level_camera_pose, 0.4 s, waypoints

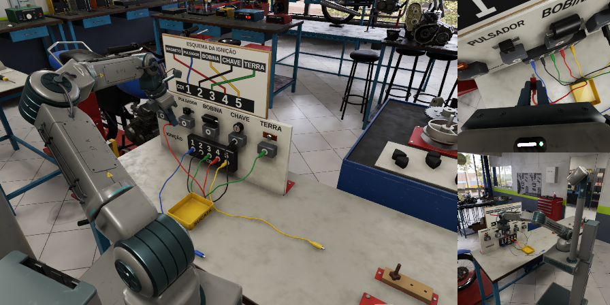R -201 494 983, 27 94 20, 62 -1 -79, 11. Base. Camera 714, -1 54 84, 100 1 0
R450623496527594520562499421011 B500500500

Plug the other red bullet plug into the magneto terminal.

R428630514527591532577500436000
